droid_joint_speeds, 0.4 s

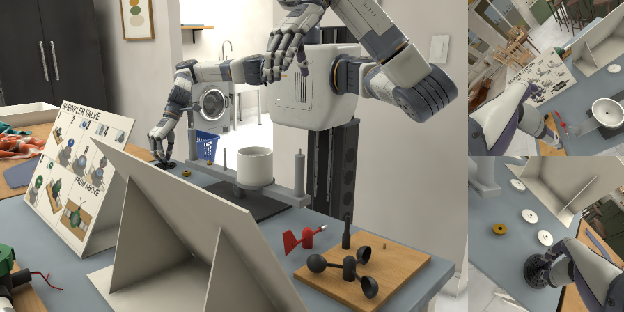R joints 78 80 -94 130 -131 54 -126, 460 -291 32, 0 0 -100, 99 17 0, 5, tips 15 36 124, 24 54 125, 6 58 125, -10 40 64, -21 39 57. L joints 84 52 -34 110 71 -115 41, 502 291 347, 0 0 -100, -100 0 0, 96, tips 15 12 123, 21 -106 124, 4 -106 125, -13 -107 122, -28 -104 102. Torso joints 605. Camera 1124 820 417, -63 -72 -29, -74 67 -3

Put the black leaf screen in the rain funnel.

[0.13, 0.04, 0.11, 0.04, 0.26, 0.11, -0.17, 1.00, 0.002, -0.003, 0.002, 0.000, 0.000, 0.000, 0.000, -0.003, 0.002, 0.000, 0.000, -0.011, -0.001, 0.001, -0.005, 0.00, 0.00, 0.00, 0.00, 0.00, 0.00, 0.00, 0.00, 0.000, 0.000, 0.000, 0.000, 0.000, 0.000, 0.000, 0.000, 0.000, 0.000, 0.000, 0.000, 0.000, 0.000, 0.000, 0.000]
